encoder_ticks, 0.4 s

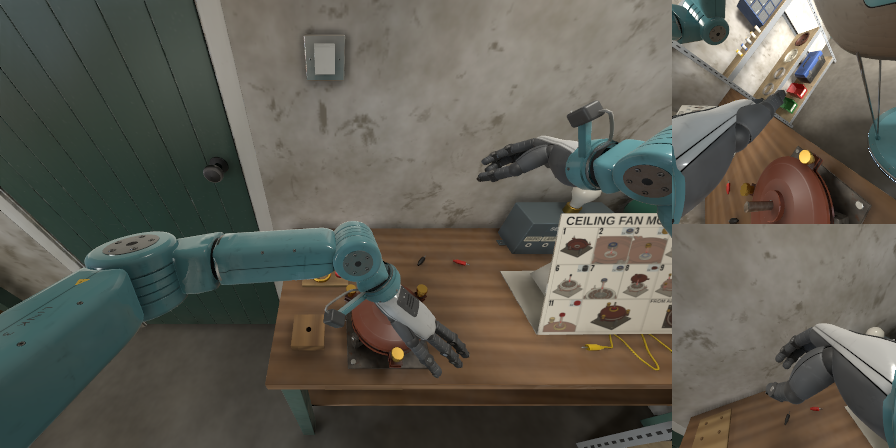R joints 43 57 -18 119 49 -70 91, 553 -284 380, 44 63 -64, 82 -58 0, 34, tips 15 22 124, 24 72 126, 7 71 125. L joints 74 7 -88 94 85 -58 -29, 332 -120 156, 0 0 -100, 35 94 0, 28, tips 60 -101 77, 26 -138 103, 4 -150 105. Torso joints 349. Base. Head 0 43. Camera 137 0 630, 73 0 -68, 0 -100 0
2535,2702,1847,3408,2607,1254,3082,34,15,22,124,24,72,126,7,71,125,2886,2127,1051,3112,3019,1392,1715,28,60,-101,77,26,-138,103,4,-150,105,349,0,0,2048,2047,2537

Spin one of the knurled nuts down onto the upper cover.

2535,2702,1847,3408,2607,1254,3082,34,15,22,125,24,72,126,7,71,125,2886,2127,1051,3112,3019,1392,1715,0,26,-48,84,17,-48,125,6,-44,79,349,0,0,2048,2046,2536
